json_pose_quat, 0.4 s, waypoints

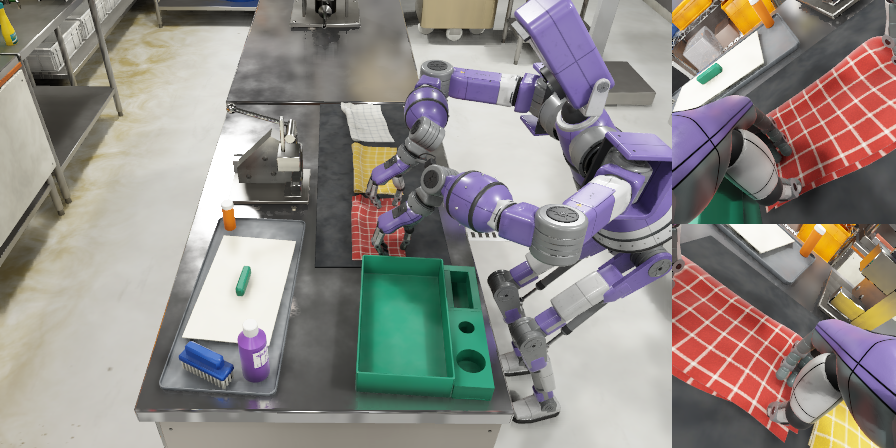R 552 -57 22, -7 1 -100, 99 -11 -7, 27, tips 15 26 124, 21 68 125, 4 68 125, -12 69 122. L 570 118 22, -7 1 -100, -99 11 7, 28, tips 15 -25 124, 21 -68 125, 4 -68 125, -13 -68 121. Base. Camera 862 1147 958, -11 -77 -63, -99 14 0
{"right": {"position": [0.552, -0.057, 0.022], "rotation": [0.027, -0.745, -0.666, 0.026], "gripper": 0.027, "thumb": [0.015, 0.026, 0.124], "index": [0.021, 0.068, 0.125], "middle": [0.004, 0.068, 0.125], "ring": [-0.012, 0.069, 0.122]}, "left": {"position": [0.570, 0.118, 0.022], "rotation": [0.024, 0.665, -0.746, -0.029], "gripper": 0.028, "thumb": [0.015, -0.025, 0.124], "index": [0.021, -0.068, 0.125], "middle": [0.004, -0.068, 0.125], "ring": [-0.013, -0.068, 0.121]}, "base": [0.000, 0.000, 0.000]}

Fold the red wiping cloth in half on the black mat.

{"right": {"position": [0.540, -0.066, 0.056], "rotation": [0.025, -0.735, -0.677, 0.026], "ring": [-0.012, 0.068, 0.122]}, "left": {"position": [0.548, 0.120, 0.038], "rotation": [0.026, 0.665, -0.746, -0.031], "gripper": 0.027, "index": [0.021, -0.067, 0.126], "middle": [0.005, -0.068, 0.125]}}
